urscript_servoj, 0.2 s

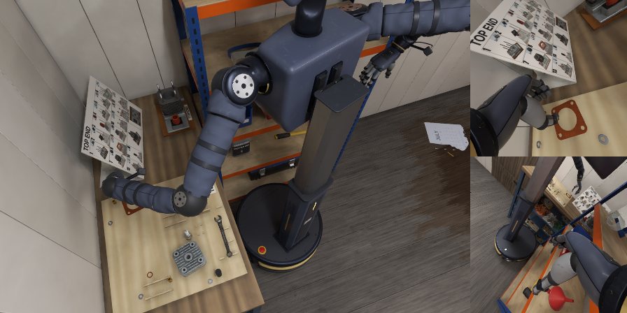R joints 72 143 -118 115 123 -70 -132, 17 -466 242, 0 0 -100, 13 99 0, 96, tips 15 -12 123, 21 106 124, 4 106 125, -13 107 122, -28 104 102. L joints -39 47 33 80 89 -43 -49, 293 621 93, 1 -1 -100, -100 3 -1, 42, tips 15 -18 124, 21 -75 125, 4 -75 125, -12 -76 121, -28 -78 110. Torso joints 931. Base. Camera -428 561 1135, 46 -30 -83, -59 -81 -4
servoj([1.2587, 2.4959, -2.0580, 2.0137, 2.1550, -1.2184, -2.3020]) # right
rq_move(0) # right
set_thumb([0.015, -0.012, 0.123]) # right
set_index([0.021, 0.106, 0.124]) # right
set_middle([0.004, 0.106, 0.125]) # right
set_ring([-0.013, 0.107, 0.122]) # right
set_little([-0.028, 0.104, 0.102]) # right
servoj([-0.6801, 0.8247, 0.5732, 1.3953, 1.5461, -0.7565, -0.8482]) # left
rq_move(143) # left
set_thumb([0.015, -0.018, 0.124]) # left
set_index([0.021, -0.075, 0.125]) # left
set_middle([0.004, -0.075, 0.125]) # left
set_ring([-0.012, -0.076, 0.121]) # left
set_little([-0.028, -0.078, 0.110]) # left
set_torso([0.931])
set_base([0.000, 0.000, 0.0000])

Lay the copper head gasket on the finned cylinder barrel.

servoj([1.2594, 2.4965, -2.0592, 2.0114, 2.1549, -1.2194, -2.3049]) # right
servoj([-0.5320, 0.8252, 0.4883, 1.2280, 1.6158, -0.7989, -1.0594]) # left
set_middle([0.005, -0.075, 0.125]) # left
set_base([0.000, 0.000, 0.0004])
